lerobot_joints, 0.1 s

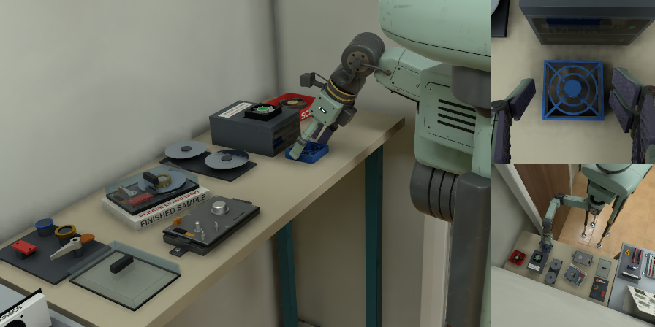R joints 82 77 -72 116 -101 80 12, 738 -159 27, 51 17 -84, 32 -95 0, 85. Torso joints 617. Base. Camera -213 619 557, 76 -49 -42, -57 -81 -9
{"j1.pos": 82.1, "j2.pos": 76.7, "j3.pos": -72.0, "j4.pos": 116.4, "j5.pos": -101.4, "j6.pos": 80.0, "j7.pos": 11.8, "grip.pos": 71, "t1.pos": 616.9, "forward.pos": 0.0, "left.pos": 0.0, "turn_left.pos": 0.0}

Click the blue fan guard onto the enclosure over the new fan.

{"j1.pos": 82.1, "j2.pos": 76.7, "j3.pos": -72.0, "j4.pos": 116.4, "j5.pos": -101.3, "j6.pos": 80.0, "j7.pos": 11.9, "grip.pos": 46, "t1.pos": 616.9, "forward.pos": -0.1, "left.pos": -0.1, "turn_left.pos": 0.0}
